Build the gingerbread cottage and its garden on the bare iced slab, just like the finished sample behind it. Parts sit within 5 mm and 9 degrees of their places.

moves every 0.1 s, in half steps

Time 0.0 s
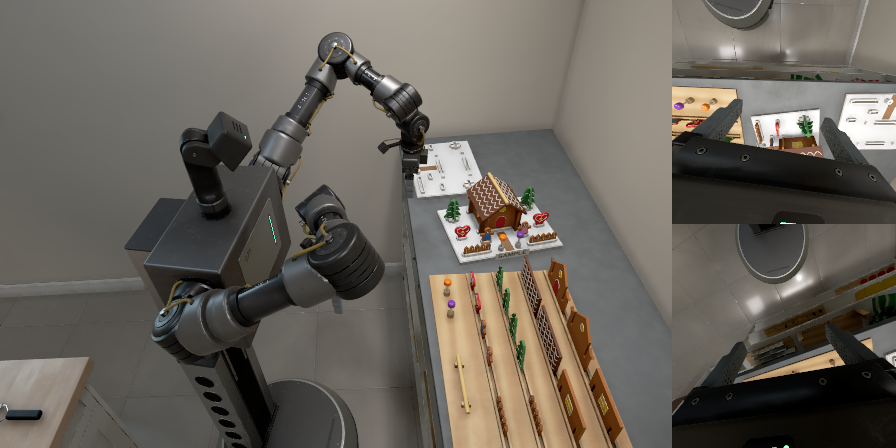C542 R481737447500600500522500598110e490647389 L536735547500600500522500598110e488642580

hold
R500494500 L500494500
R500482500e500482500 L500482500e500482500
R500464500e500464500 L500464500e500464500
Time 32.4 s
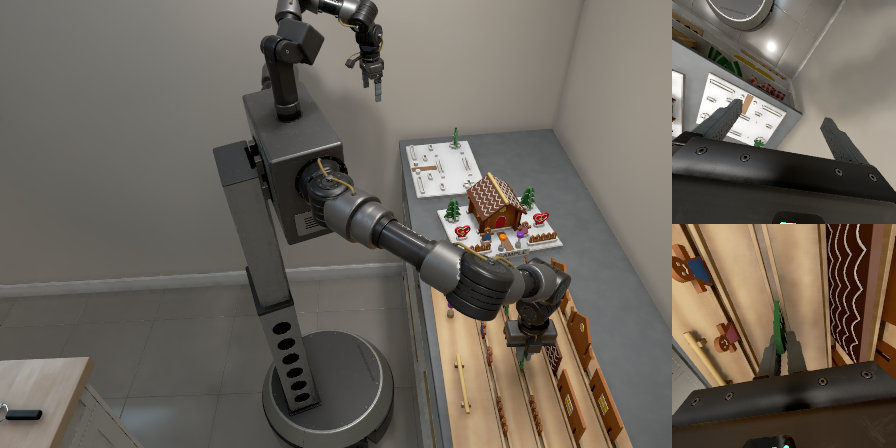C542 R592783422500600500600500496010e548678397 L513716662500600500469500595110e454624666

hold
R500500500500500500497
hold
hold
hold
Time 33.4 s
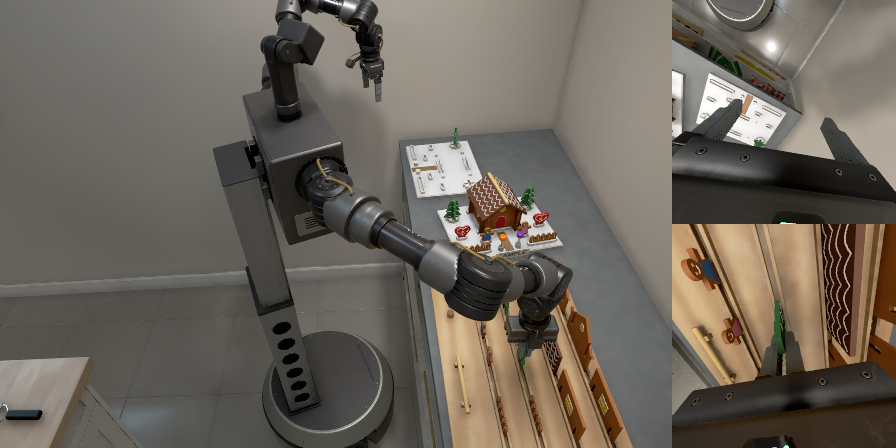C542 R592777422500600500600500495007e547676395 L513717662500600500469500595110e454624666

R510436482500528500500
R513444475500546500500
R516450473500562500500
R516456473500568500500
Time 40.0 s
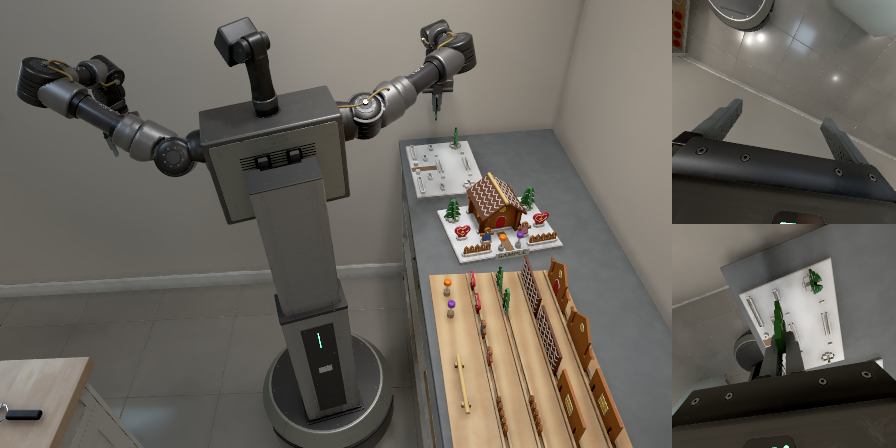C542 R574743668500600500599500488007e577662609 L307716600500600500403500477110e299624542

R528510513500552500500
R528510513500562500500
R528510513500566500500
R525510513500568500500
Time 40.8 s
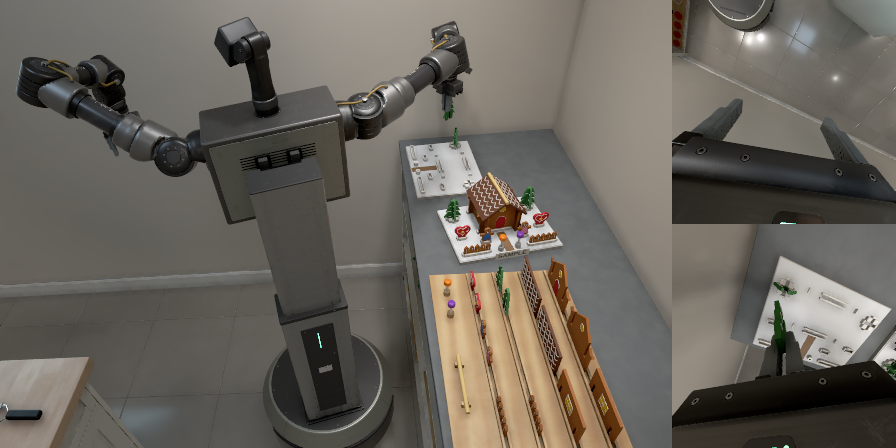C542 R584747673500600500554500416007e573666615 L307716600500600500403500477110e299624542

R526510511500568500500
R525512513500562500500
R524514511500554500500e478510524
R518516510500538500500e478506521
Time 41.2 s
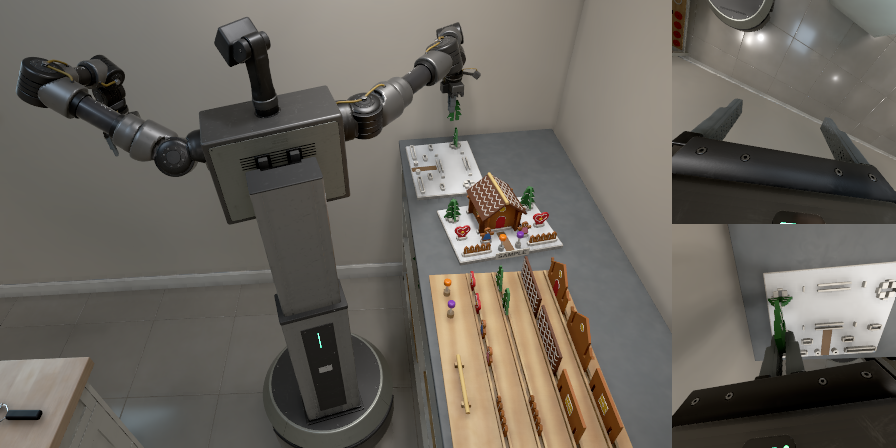C542 R589749675500600500517500401007e568669620 L307716600500600500403500477110e299624542

R516520506499524498500e483508518
R510528505e486516516
R507532503502504499500e491522508
R504522502e498516504
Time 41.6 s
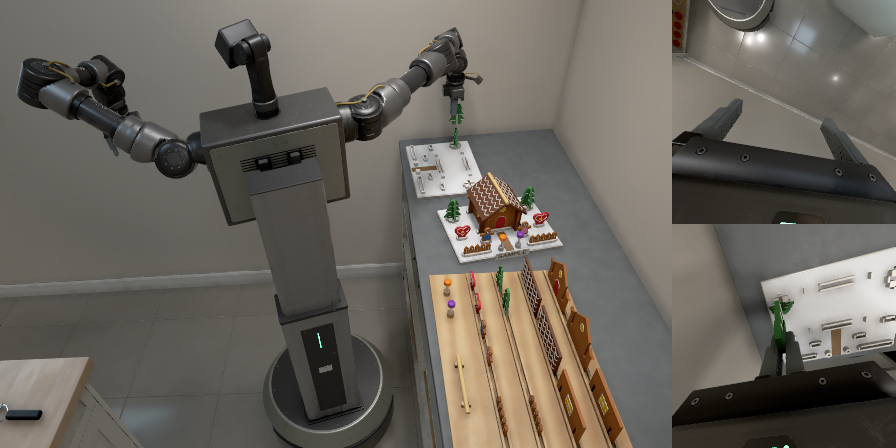C542 R591755677500600500502500400007e565672623 L307716600500600500403500477110e299624542

Re502508499
hold
hold
hold
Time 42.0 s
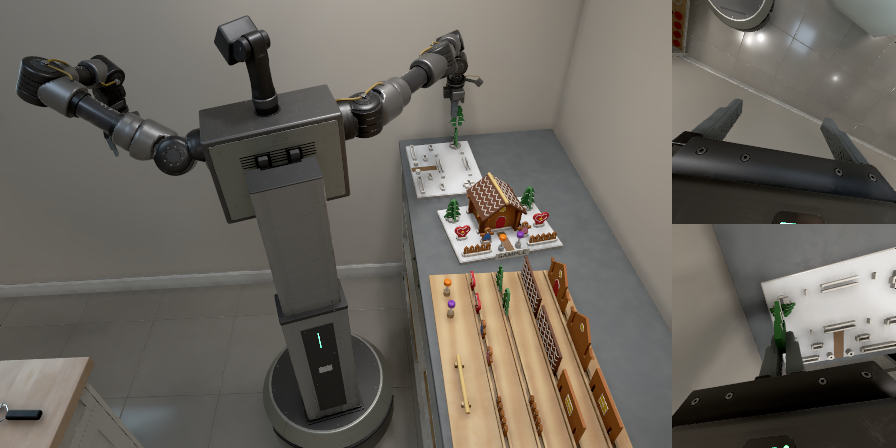C542 R592756677500600500502500400007e565673623 L307716600500600500403500477110e299624542

hold
R500500500
hold
R498500501
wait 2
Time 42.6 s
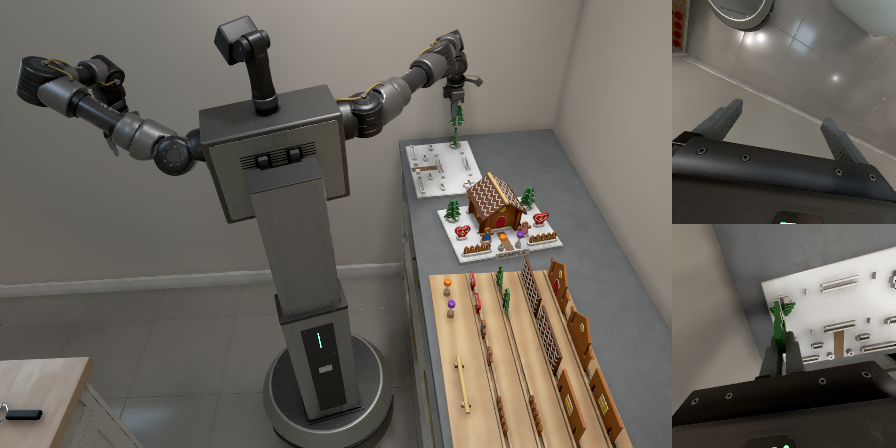C542 R592756677500600500502500400007e565673623 L307716600500600500403500477110e299624542

hold
R500510500498500501500
R500524500
R500540500
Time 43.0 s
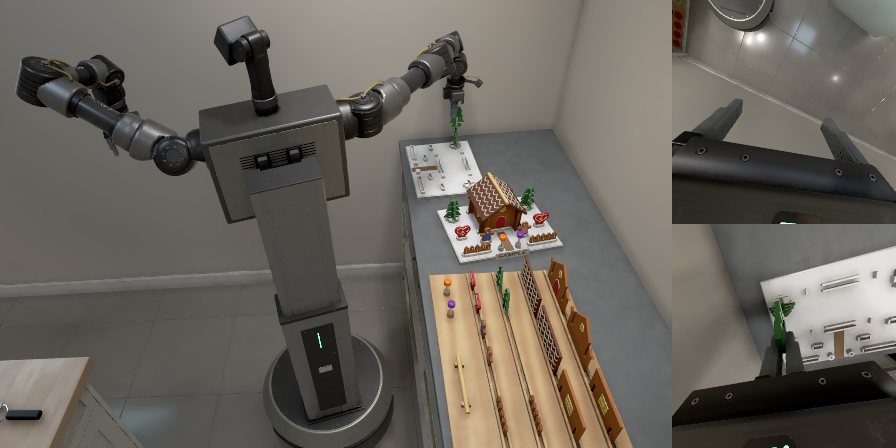C542 R592757677500600500502500400007e564675625 L307716600500600500403500477110e299624542

R500550500e497528502
R502550499e497528502
R502542499
R500524500
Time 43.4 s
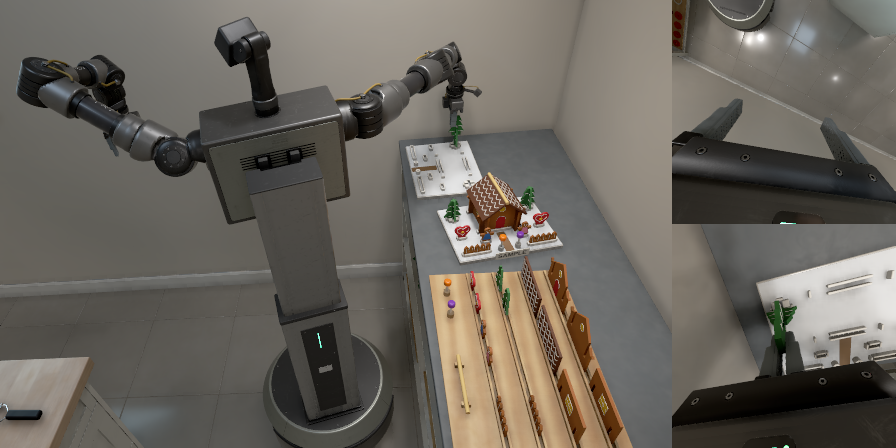C542 R592767677500600499502499400007e562680625 L307717600500600500403500477110e299624542

hold
hold
hold
hold
R502502499
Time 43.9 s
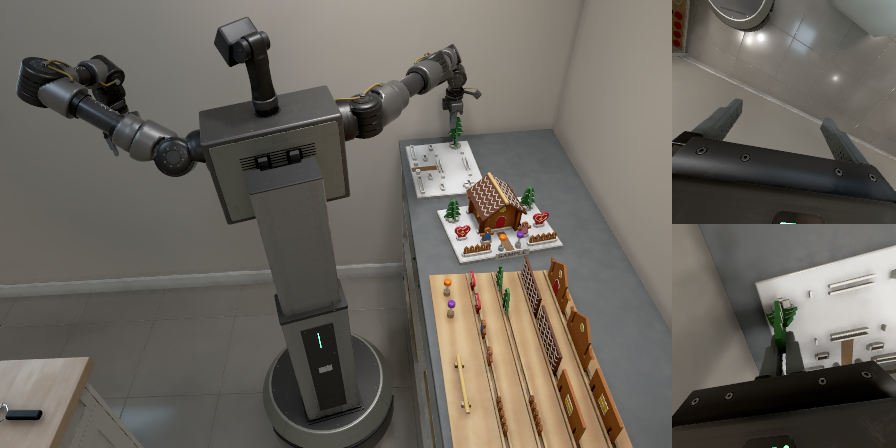C542 R592769677500600500502500400007e562681625 L307716600500600500403500477110e299624542

R503506501
R502510499
R500512500
R500512500
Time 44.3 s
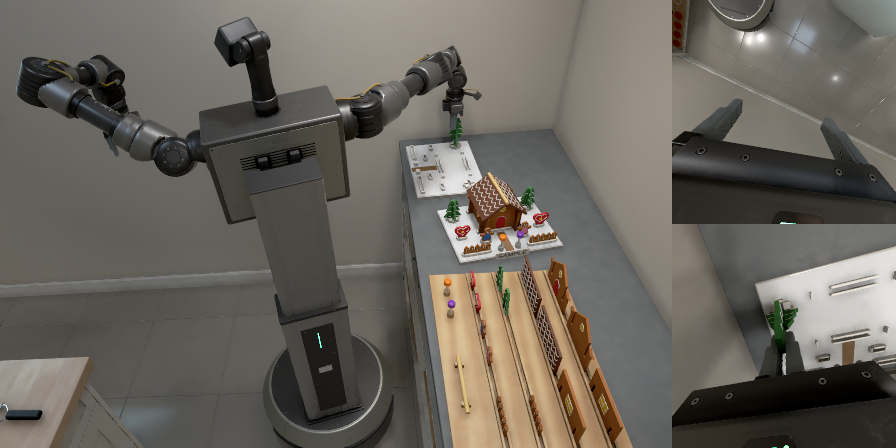C542 R592770677500600500502500400007e562682626 L307716600500600500403500477110e299624542

R500500500
R500498500
hold
hold
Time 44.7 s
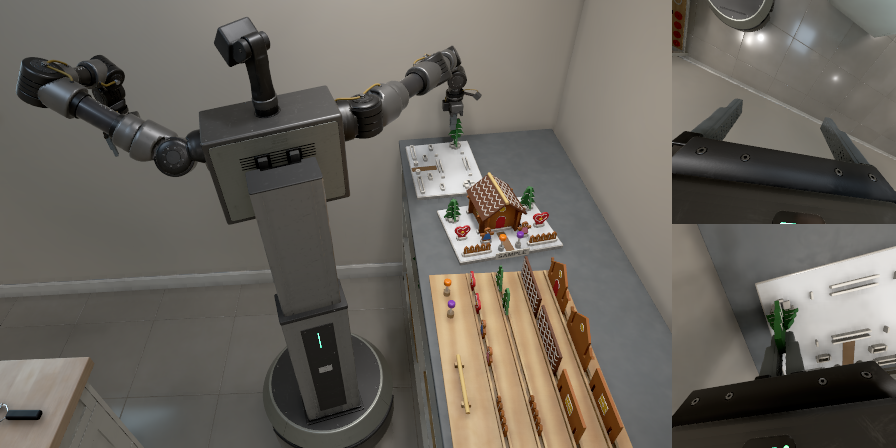C542 R592770677500600500502500400007e562682626 L307717600500600500403500477110e299624542

hold
hold
hold
hold
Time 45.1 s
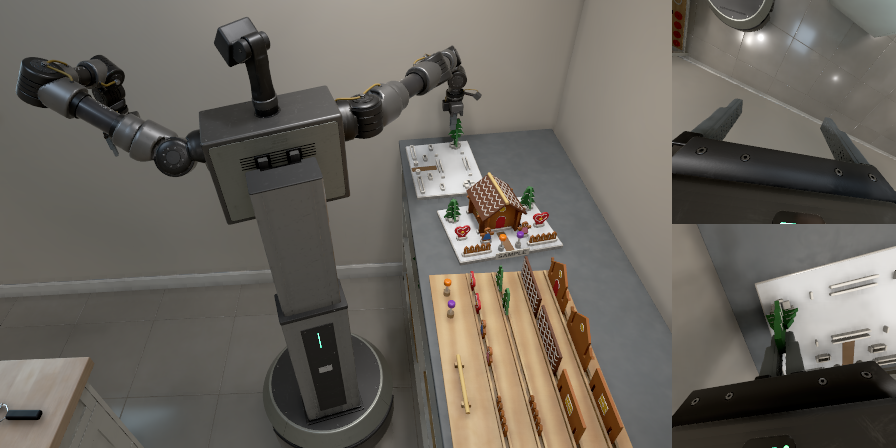C542 R592770677500600500502500400007e562682626 L307716600500600500403500477110e299624542

R500498500
R500494500
hold
R498496501
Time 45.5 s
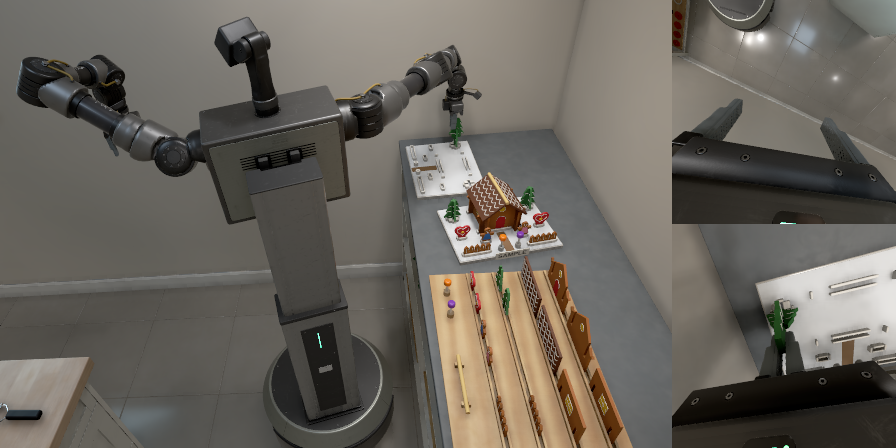C542 R592770677500600500502500400007e562682626 L307716600500600500403500477110e299624542

R498502501
R498506501
R500510500
R500512500
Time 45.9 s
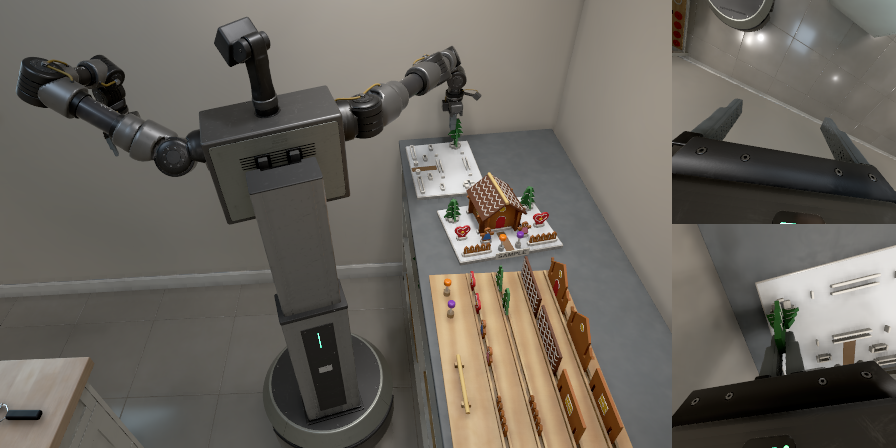C542 R592771677500600500502500400007e561683626 L307716600500600500403500477110e299624542

R502512499
R500498500
hold
hold
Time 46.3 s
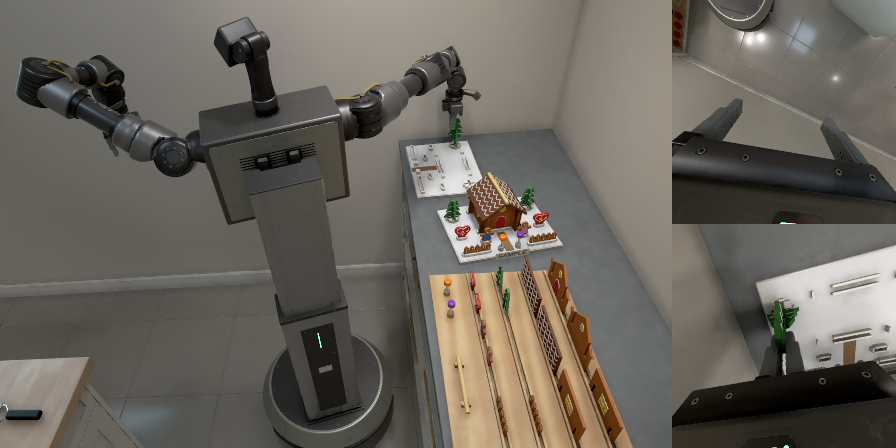C542 R592771678500600500502500400007e561683626 L307717600500600500403500477110e299624542

hold
hold
hold
R499498498
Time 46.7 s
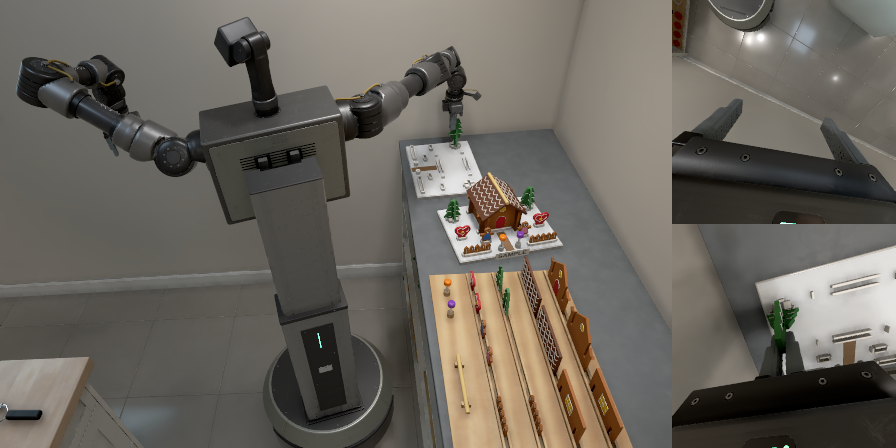C542 R592771677500600500502500400007e561683626 L307716600500600500403500477110e299624542

R501496497
R502494499501500502500
hold
R499498498
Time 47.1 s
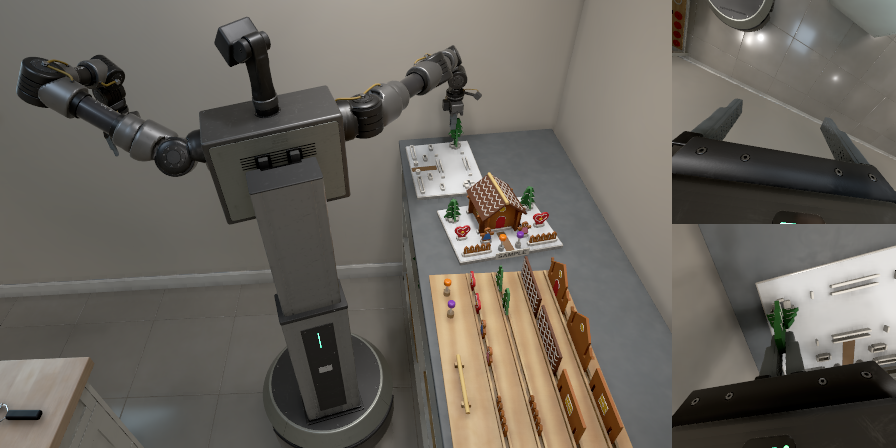C542 R592770677499600500502500400007e562682626 L307716600500600500403500477110e299624542

R499504498
R499508498
R500512500
R500512500
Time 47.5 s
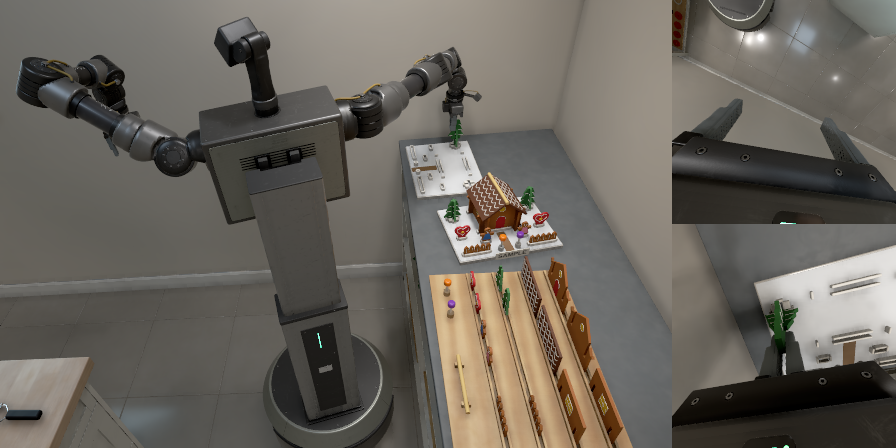C542 R592772677499600500502500400007e562683625 L307716600500600500403500477110e299624542

R500512500
R500512500
R500512500
R500510500
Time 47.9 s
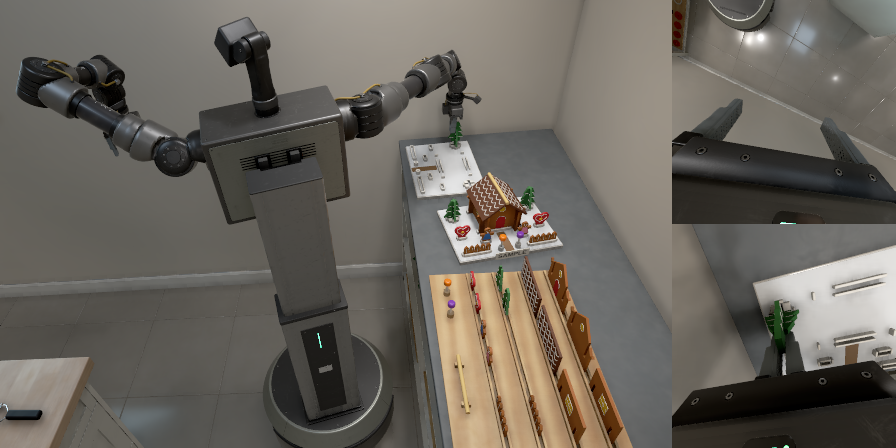C542 R592774677499600500502500400007e561685626 L307716600500600500403500477110e299624542

R500510500
R500512500
R500512500
R500512500
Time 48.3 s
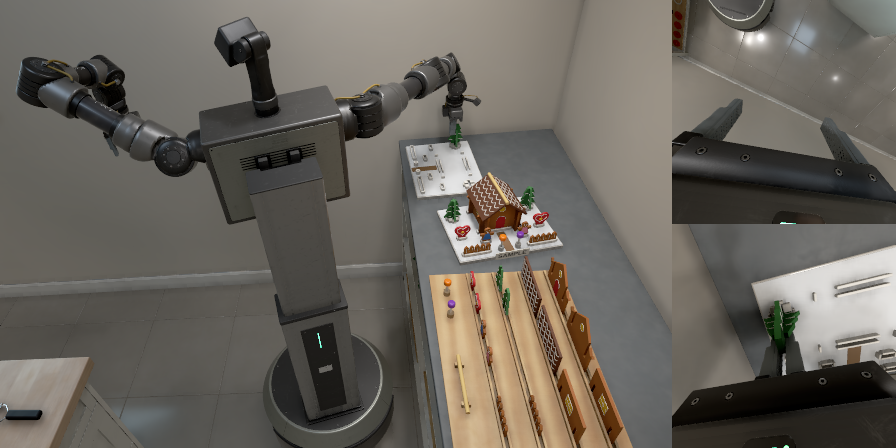C542 R592776677499600500502500400007e560687626 L307716600500600500403500477110e299624542

R500510500
R500512500
R500512500
R500512500
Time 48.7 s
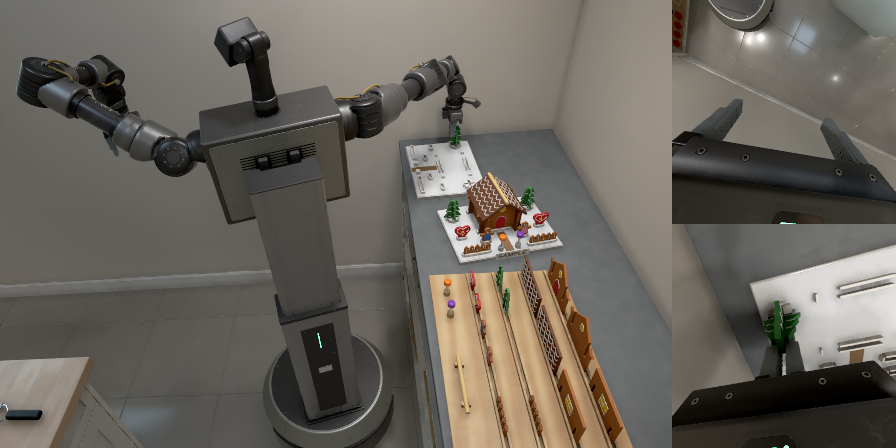C542 R592779677499600500502500400007e559689627 L307716600500600500403500477110e299624542

R500510500
R500512500
R500512500
R500510500
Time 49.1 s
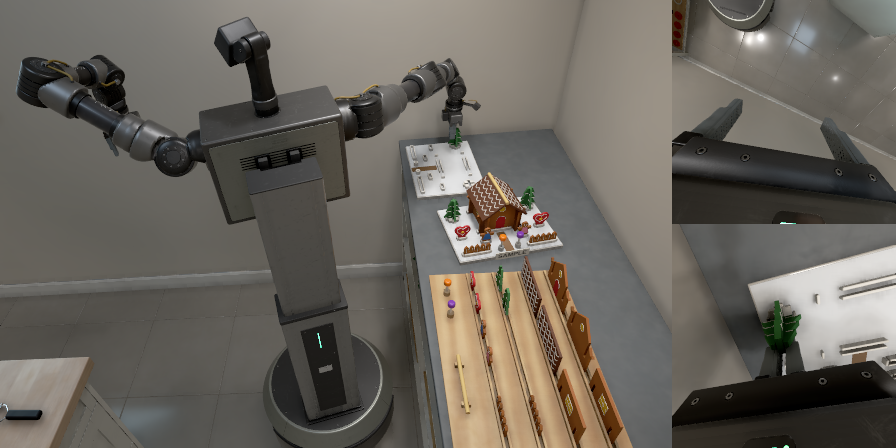C542 R592781677499600500502500400007e558691627 L307716600500600500403500477110e299624542

R500506500
hold
hold
hold
R500502500500500500518
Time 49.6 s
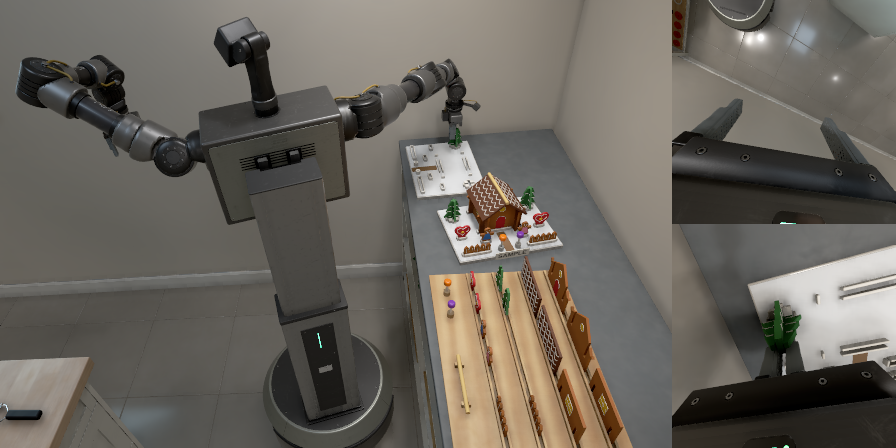C542 R592781677499600500502500400007e557691627 L307716600500600500403500477110e299624542

hold
hold
hold
R500494500
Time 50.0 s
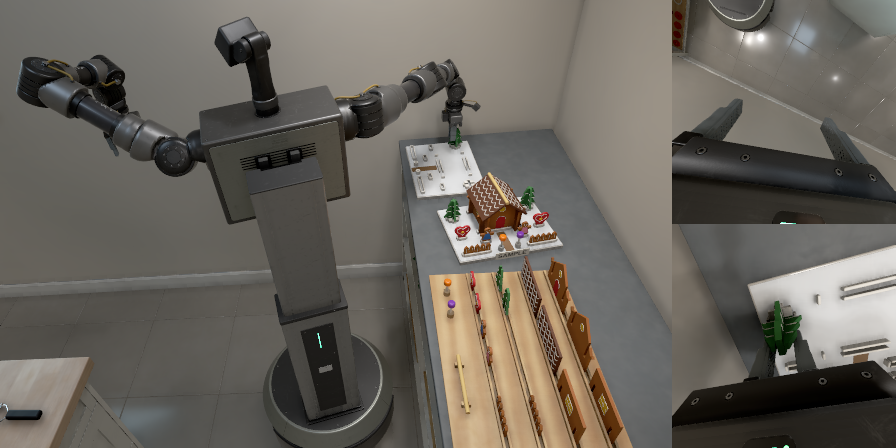C542 R592782677499600500502500400025e558691627 L307716600500600500403500477110e299624542

R500480500
R499460498
R496438498
R490426495500494500500
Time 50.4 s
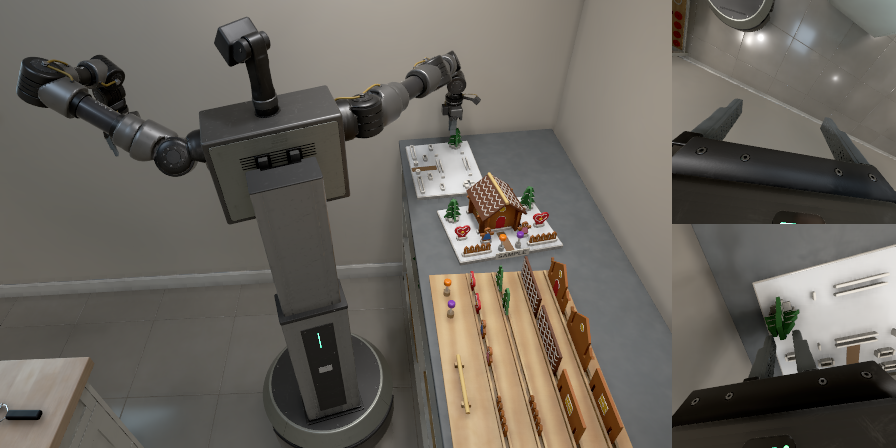C542 R591773677500600500502500400025e561685625 L307716600500600500403500477110e299624542

R474432489500478500500
R459446481500460500500
R448460479498446501500
R445468478498438501500
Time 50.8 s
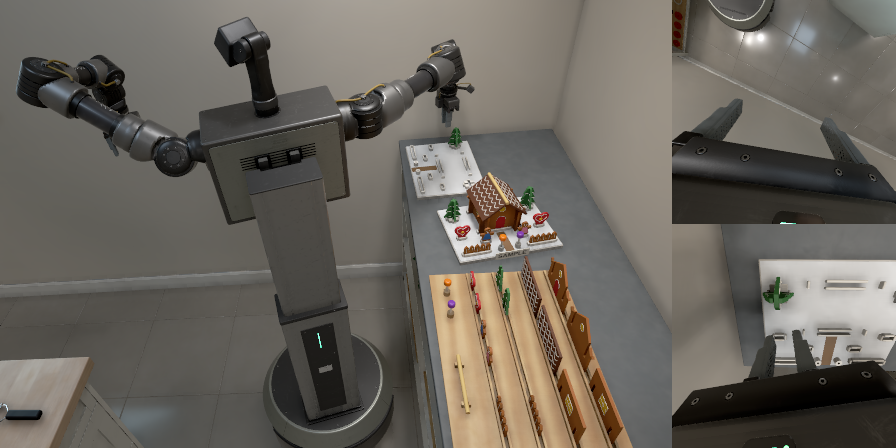C542 R583762674500600500531500405025e571675618 L307716600500600500403500477110e299624542

R445474481498434501500
R449476481500434500500
R452476481500434500500
R452476481500434500500e511476483
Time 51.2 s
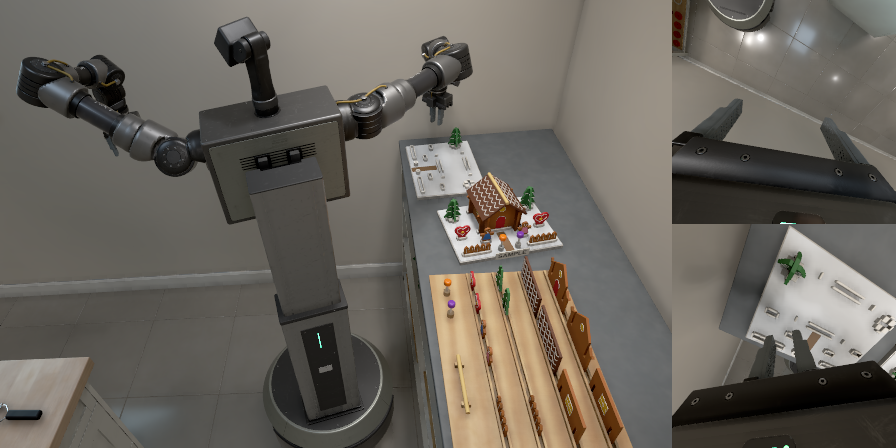C542 R573758670500600500570500429025e576671612 L307716600500600500403500477110e299624542

R452476481498434501500
R449474481498434501500
R449472481498438501500
R449474481500446500500
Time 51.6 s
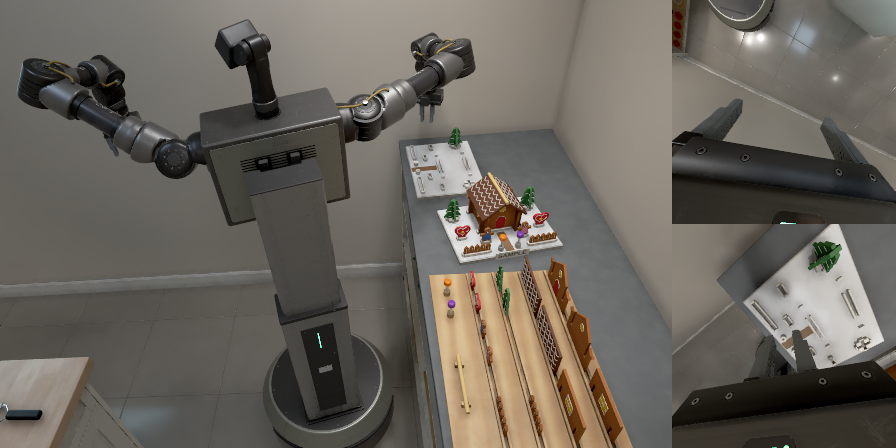C542 R563752666500600500594500466025e577667610 L307716600500600500403500477110e299625542

R456478483500460500500
R468484487498474501500
R483492492498486501500
hold
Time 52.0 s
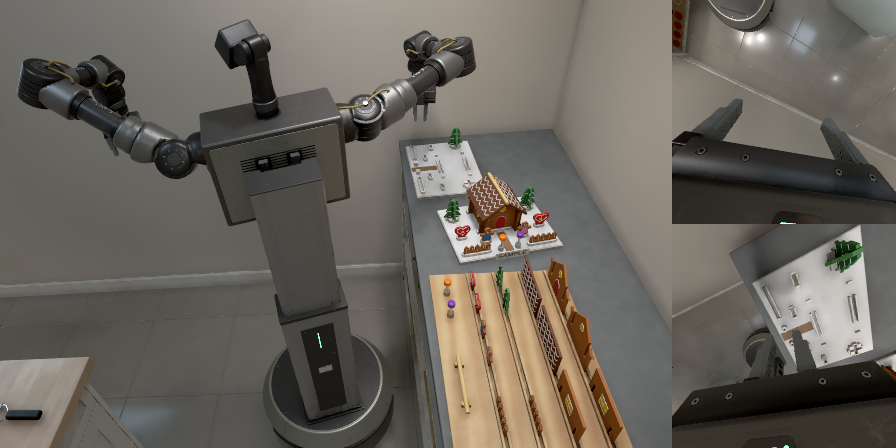C542 R557750664500600500598500482025e577665609 L307716600500600500403500477110e299625542

hold
hold
R500500500
B500500499
B500500495
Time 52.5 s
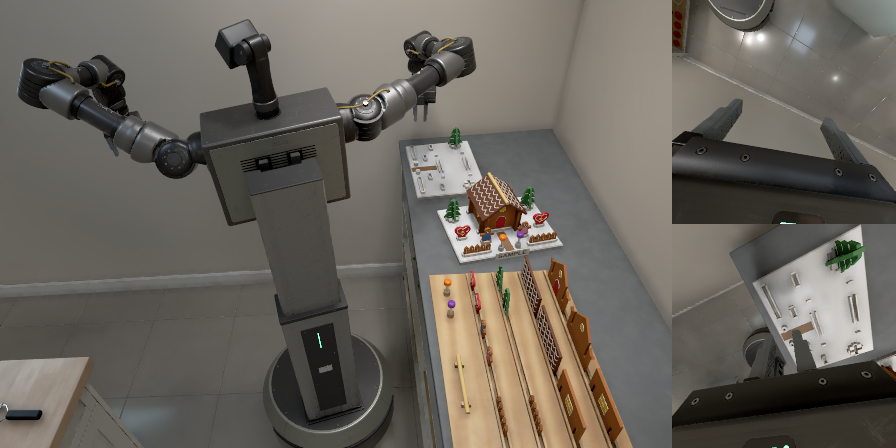C542 R557750664500600499598500482025e577665609 L307716600500600500403500477110e299625542

B500500487
B500500477
B500500468
R504502500 L504498502 B500500460
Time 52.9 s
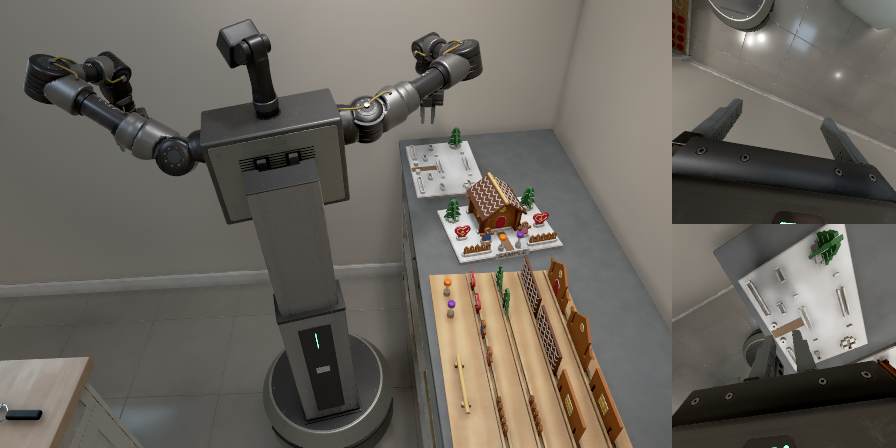C542 R566750656500600499597500476025e582665601 L312717608500600500402500482110e301625550

R503500498 B500500453
R503500498 B500500446
B500500440
L502500499 B500500434
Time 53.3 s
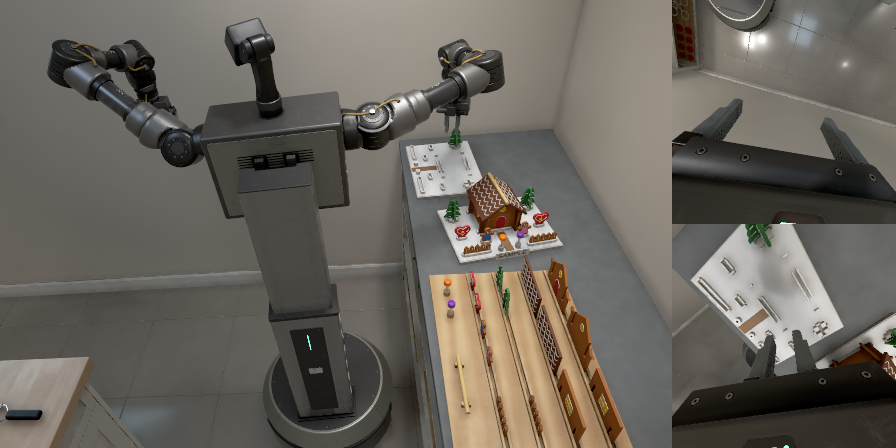C542 R586750636500600499592500461025e594665579 L328716627500600500400500498110e307625572

R501500497 L503500501 B500500429
B500500423
B500500420
R502500499 L502498499 B500500417
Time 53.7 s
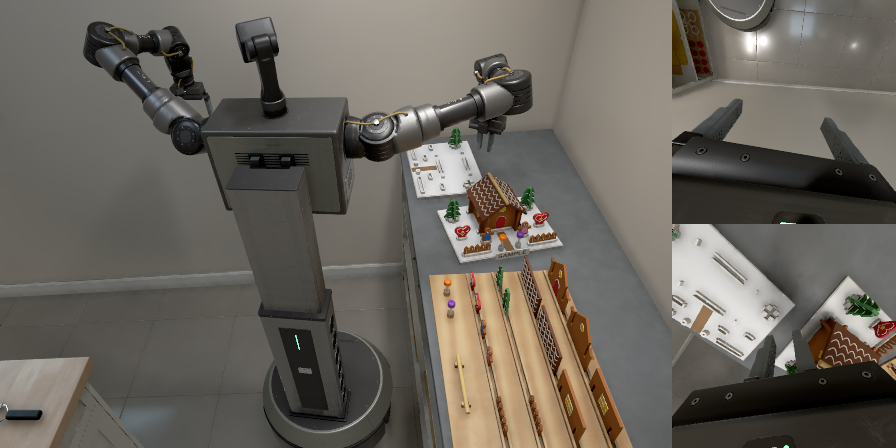C542 R605750607500600499583500444025e603665544 L351717648500600500401500517110e323625601

R502500499500502500500 B500500416
B500500416
R499498498 B500500415
B500500415
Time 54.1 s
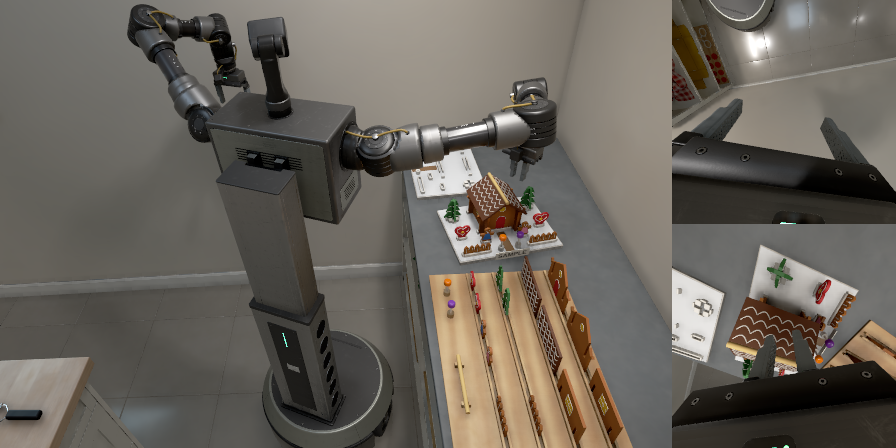C542 R623750558500600499564500423025e604665504 L390716668500600500410500543110e347625628

B500500417
B500500421
B500500425
R498500501 B500500429
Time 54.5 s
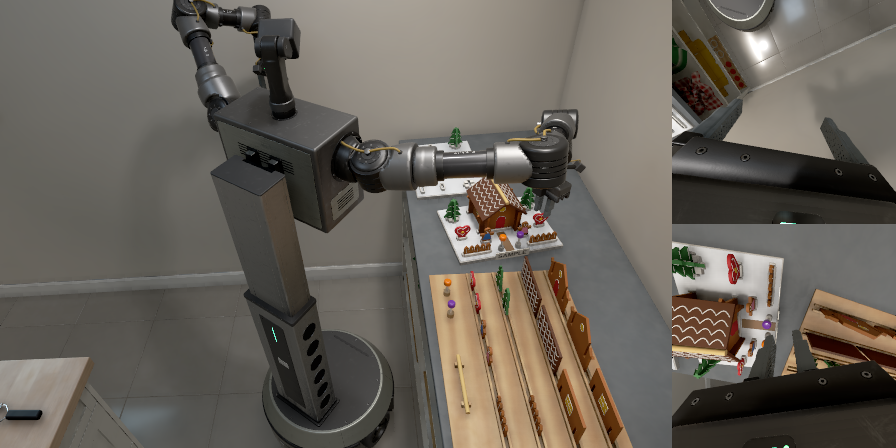C542 R628750515500600500544500410025e596665467 L426716677500600500423500563110e375625648

B500500435
B500500440
B500500447
R499498503 L496500500 B500500454
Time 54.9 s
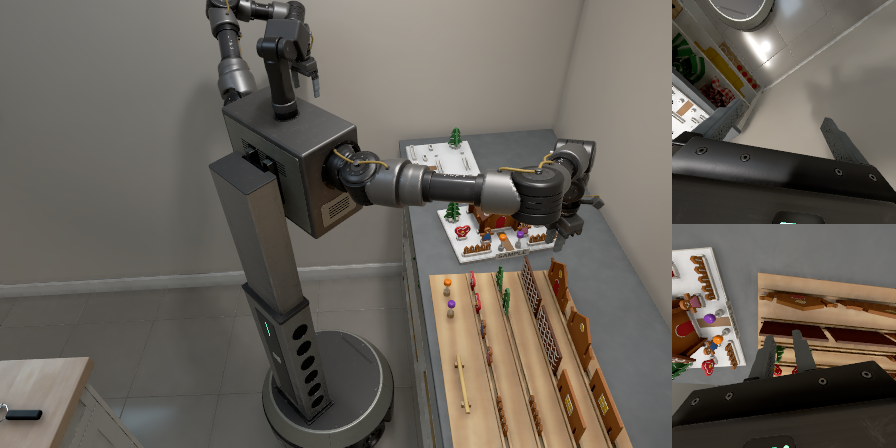C542 R624750486500600500529500404025e584665440 L452716677500600500434500575110e399625658

B500500463
B500500471
B500500478
R499500503500498500500 B500500487
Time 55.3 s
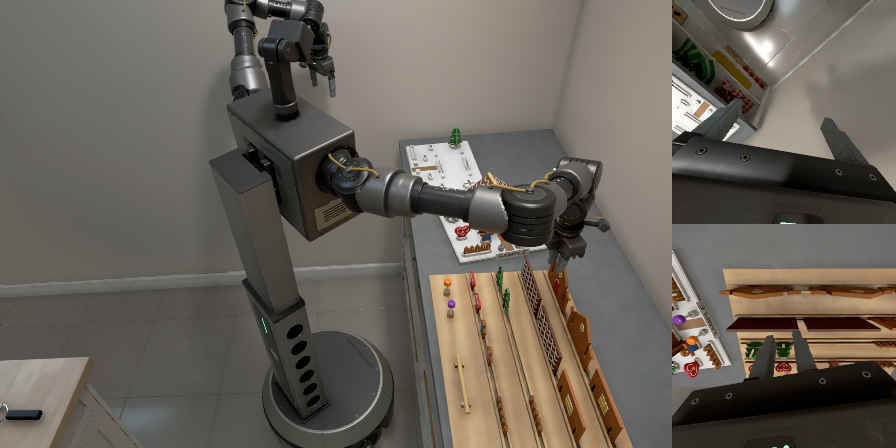C542 R620750466499600500518500402025e576665428 L469716675500600500443500582110e412625662

R500500504 L497500502
hold
hold
hold
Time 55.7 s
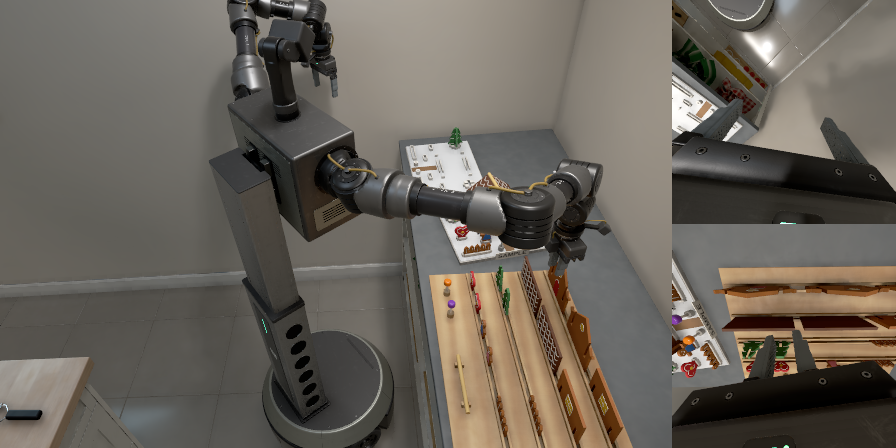C542 R619750465499600500518500402025e576665427 L470716675500600500443500582110e413625662

hold
hold
R491504508500490500500
R480510520500478500500
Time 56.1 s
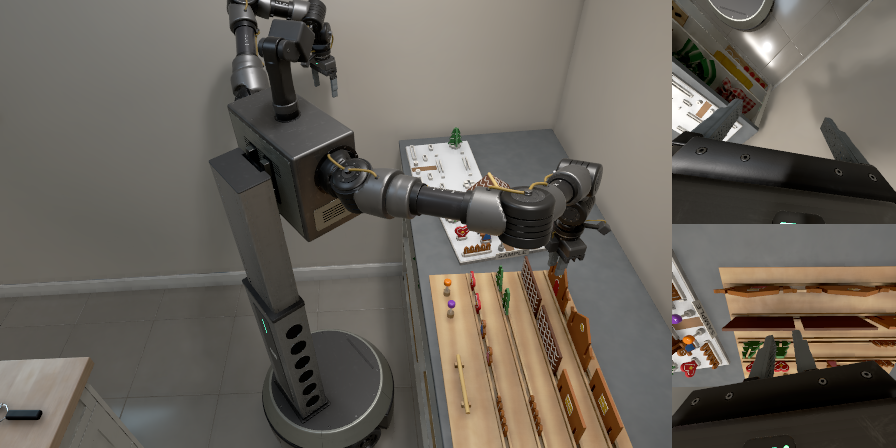C542 R619750465499600500520500402025e576665427 L470716675500600500443500582110e413625662

R469516532500462500500
R462518537500450500500
R458518539500438500500
R460518538500434500500
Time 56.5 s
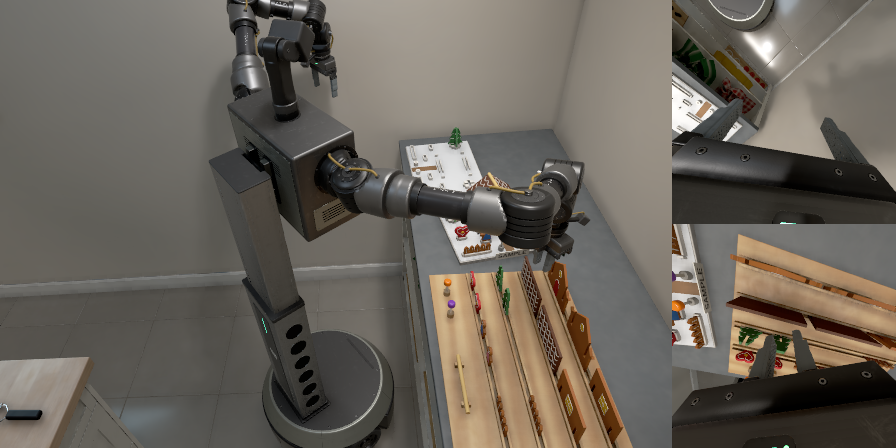C542 R612753472500600499550499414025e576666428 L470716676500600500443500582110e413625662

R462518537501432502500
R463518536501432502500e508496516
R463518536501432502500
R462518537500432500500
